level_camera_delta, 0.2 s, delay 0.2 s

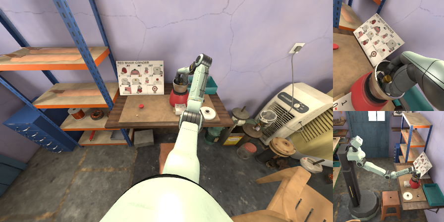R 110 465 736, -6 99 11, -52 -12 85, 28, tips 19 33 148, 31 80 150, 8 80 149, -14 48 79. Base. Head 0 46. Camera 665, 0 72 69, 100 0 0

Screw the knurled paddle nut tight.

R501500500500467502490t500504500i500493500m500496500r500500500 B500500500 E499500
